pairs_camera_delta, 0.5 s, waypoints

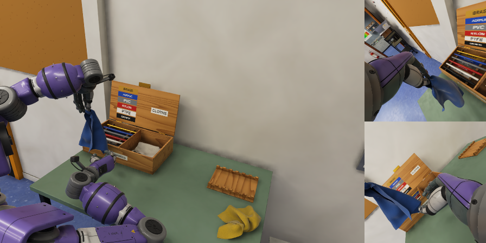R -338 138 1055, -43 -23 87, 90 -15 41, 30, tips 15 25 124, 21 69 125, 4 69 125, -12 69 121. L -404 -53 1074, -8 88 48, 71 38 -59, 0, tips 15 -40 125, 21 -53 125, 4 -51 127, -12 -47 122. Base. Camera 787, 6 -89 -46

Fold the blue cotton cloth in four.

R: position x=-35 y=-4 z=+15 rotation rx=+1.7 ry=+4.3 rz=+3.6 grip=-1 thumb thumb_x=+0 thumb_y=+0 thumb_z=+0 index index_x=+0 index_y=+0 index_z=+0 middle middle_x=+0 middle_y=+0 middle_z=+0 | L: position x=-12 y=+0 z=+19 rotation rx=-0.2 ry=-10.8 rz=-6.2 thumb thumb_x=+1 thumb_y=-12 thumb_z=-5 index index_x=-1 index_y=+6 index_z=-2 middle middle_x=+0 middle_y=+5 middle_z=-3 ring ring_x=+0 ring_y=+0 ring_z=+0 | base forward=+0 left=+0 turn_left=+0.0
